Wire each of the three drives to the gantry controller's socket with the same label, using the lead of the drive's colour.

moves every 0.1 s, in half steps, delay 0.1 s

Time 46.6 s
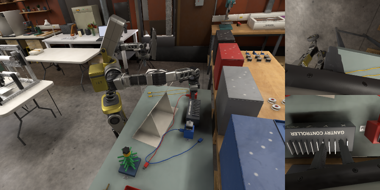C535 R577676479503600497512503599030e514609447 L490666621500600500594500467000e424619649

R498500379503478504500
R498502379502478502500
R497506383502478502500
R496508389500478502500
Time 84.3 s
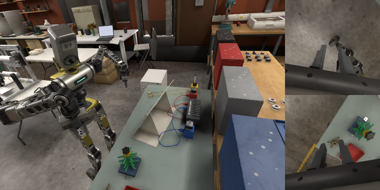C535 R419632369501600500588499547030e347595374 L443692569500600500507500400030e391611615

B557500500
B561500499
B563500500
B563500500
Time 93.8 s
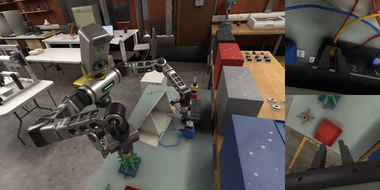C535 R473632339501600500588499547030e403595343 L556700455500600500531500595012e523618512

hold
L518502495497500494500
L510500499498500498500
L504500499500498500500
L498500502
L498502502500500500500
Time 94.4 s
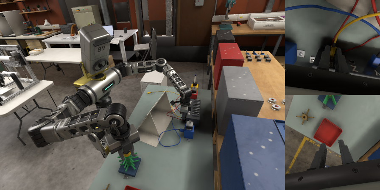C535 R473632338500600500588500547030e403595343 L556700455499600500531500595012e523618513

hold
hold
hold
L498500502500500500517
hold
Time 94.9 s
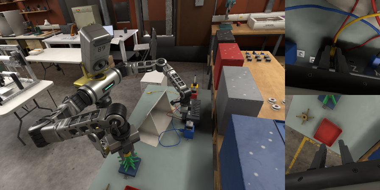C535 R473632338500600500588500547030e403595343 L556700455500600500531500595012e523618513

L498500500
hold
hold
hold
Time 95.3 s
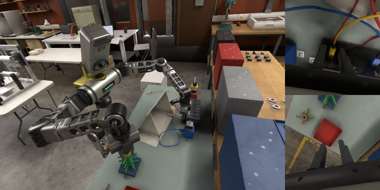C535 R473632338500600500588500547030e403595343 L556701455500600500531500595029e523618513

L496488503
L493474505500502502500e499476506
L493460523503514506500e497474521
L494458543505528509500e497484533
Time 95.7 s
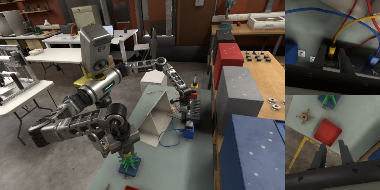C535 R473632338500600500588500547030e403595343 L555698456499600500532500595029e523615514

L499472565508542513500e495490537
L508488580509550517500e495500535
L513500589511556517500e495506533
L517504590512558512500e494500529
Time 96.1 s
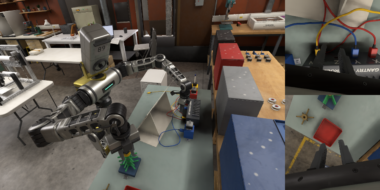C535 R473632338500600500588500547030e403595343 L555691469491599507558500582029e522613522

L520504592509558507500
L519500590502560502500
L508494596495562497500
L496486600489564496500
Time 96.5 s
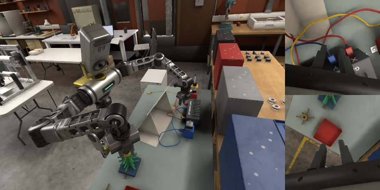C535 R473632338500600500588500547030e403595343 L559692489490598516587500549029e520613531

L478486598485564496500
L459490591482562499500
L436494584484564500500
L419498581486566502500
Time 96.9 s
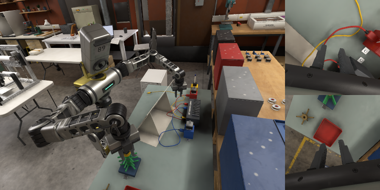C535 R473632338500600500588500547030e403595343 L554689510499600508600500503029e507614556

L406502578486568504500
L400504577487570506500e374546577
L396506578487570508500e375548559
L396506578489568510500e375544543
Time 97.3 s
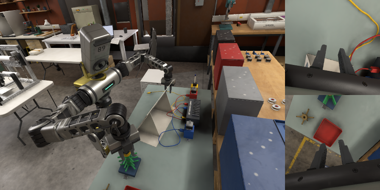C535 R473632338500600500588500547030e403595343 L535689528499600497588500453029e482623577

L394506580492568511500e379534528
L396506578492568511500e385520517
L404506575494564513500e400508509
L415504567496558513500e419500502
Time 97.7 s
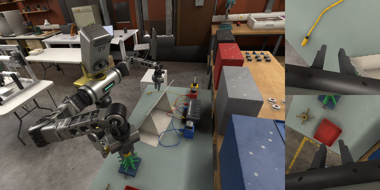C535 R473632338500600500588500547030e403595343 L512691544489599492553499415029e455630583

L438504547497542510500e447498498
L464504530499524506500
L484502514500512502500
hold
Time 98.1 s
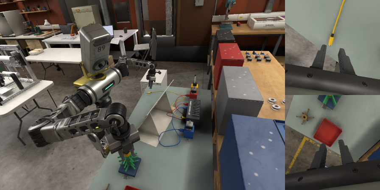C535 R473632338500600500588500547030e403595343 L498691555480598495524499403029e441630583

hold
hold
hold
L498510498
L496522499
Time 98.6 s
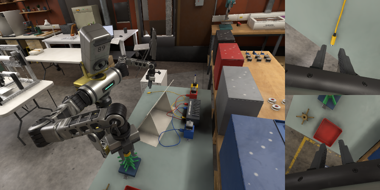C535 R473632338500600500588500547030e403595343 L497691556480598495522500402029e441630583

L495540497500498500500
L493552497
L494550499e504508499
L496540499e504508499
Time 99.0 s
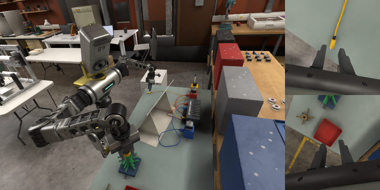C535 R473632338500600500588500547030e403595343 L496699555480598495523500403029e441630583

L500530498e506508499
L500522500
L500514500
L500504500
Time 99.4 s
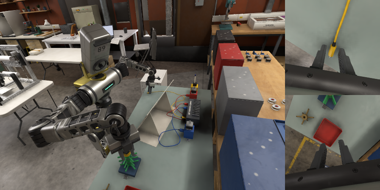C535 R473632338500600500588500547030e403595343 L495707555480598495523500403029e443631583

hold
L500500500500500500471
hold
hold
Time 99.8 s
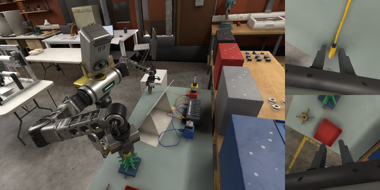C535 R473632338500600500588500547030e403595343 L496707555480598495523500403018e443631583

hold
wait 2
L500484500
L502468500500498500500
L518456497500484500500
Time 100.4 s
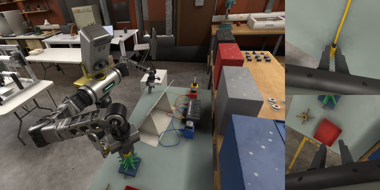C535 R473632338500600500588500547030e403595343 L496706555480598495523500403012e442631583

L536450497500468500500e516506500
L552452496500456502500e532512499
L562460495500446502500e544510500
L566470492500442500500
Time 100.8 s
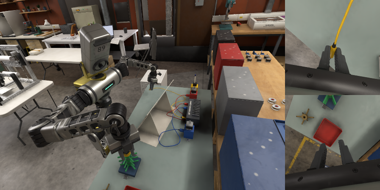C535 R473632338500600500588500547030e403595343 L502696555481598491543500410012e446632583

L566480492500442498500
L568488494500444498500
L568492496500444500500
L568494494500442500500e546500493
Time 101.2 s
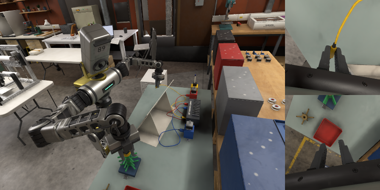C535 R473632338500600500588500547030e403595343 L517691553487598484577500437012e456631583

L566496494500442500500
L566498494500442500500
L566500496502442500500
L568500496502442500500
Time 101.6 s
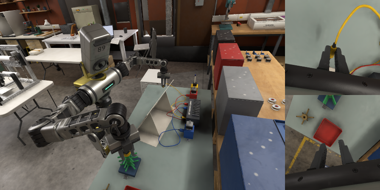C535 R473632338500600500588500547030e403595343 L532690552494598479597501476012e466630582

L568498496500442498500
L566500496500442498500
L566502496500442500500
L566502498500442500500
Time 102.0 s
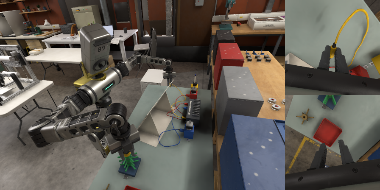C535 R473632338500600500588500547030e403595343 L547690551504598479598500520012e475626579

L564504499502442500500
L564506499500444500500
L564510499500444498500
L563518499500442498500
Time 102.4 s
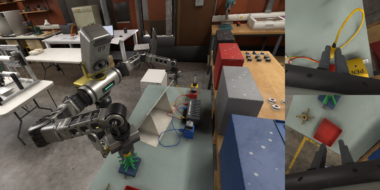C535 R473632338500600500588500547030e403595343 L561691551512598483580501560012e486621574

L559522500500442500500
L550528499500446500500
L540530498502454500500
L528524500502468500500
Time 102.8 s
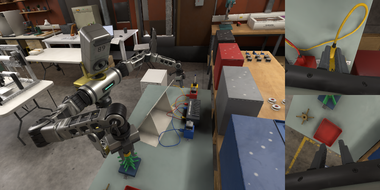C535 R473632338500600500588500547030e403595343 L574696551518598490548501588012e497618567

L516516500500480498500
L506508501500490498500
hold
hold
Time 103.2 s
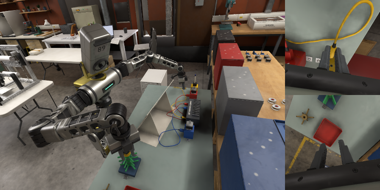C535 R473632338500600500588500547030e403595343 L578700551520598494532500595012e501619563

L510500501
L523502503500500502500
L529502502
L526502500
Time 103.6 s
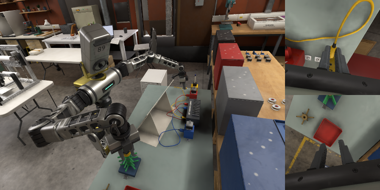C535 R473632338500600500588500547030e403595343 L581700551519598494531500595012e504619561

L522502499500500500500
L518500495
L514500496
L512500496
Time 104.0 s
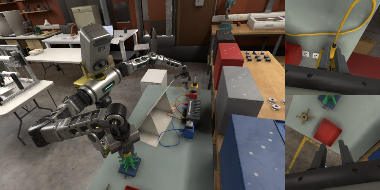C535 R473632338500600500588500547030e403595343 L586700551519598494531500595012e508620555

L512500496
L513500494
L519500493499500496500
L521500493497500494500
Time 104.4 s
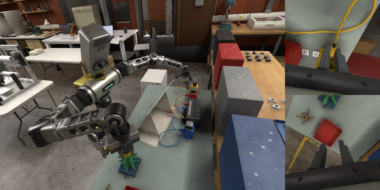C535 R473632338501600500588499547030e403595343 L587700550518598494531500595012e510621552

L521502493497500492500
L521502493
L521500493499498494500
L523500493499498492500
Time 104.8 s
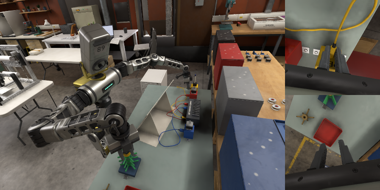C535 R473632338501600500588499547030e403595343 L589700550519598493532501595012e511622551

hold
hold
L516500496499500494500
L510500499499500496500
L504500499500498498500
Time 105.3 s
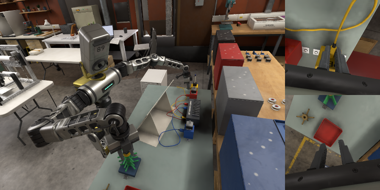C535 R473632338501600500588499547030e403595343 L589700550519598493532500595012e511622551

L498500500500498500500
L498500500
hold
hold
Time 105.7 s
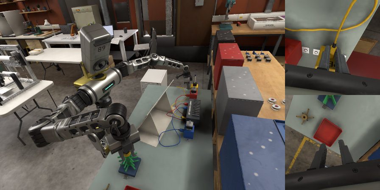C535 R473632338500600500588500547030e403595343 L589700550519598493531500595012e510621552

L498500500500500502517
hold
hold
L500500500
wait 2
L496488503
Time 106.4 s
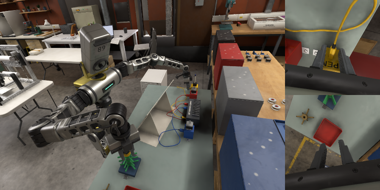C535 R473632338500600500588500547030e403595343 L588700550518598493531501595029e510622552

L488474504500504498500
L464466501500518498500
L437464499500534498500
L417468496497548496500
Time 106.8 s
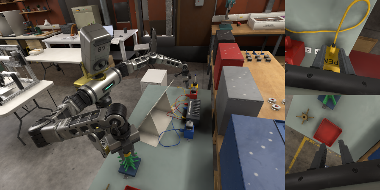C535 R473632338500600500588500547030e403595343 L585695550519598492537500593029e506619558

L404474494495558497500
L397482489495560497500
L395492485495560497500
L392502479494560499500e417534538
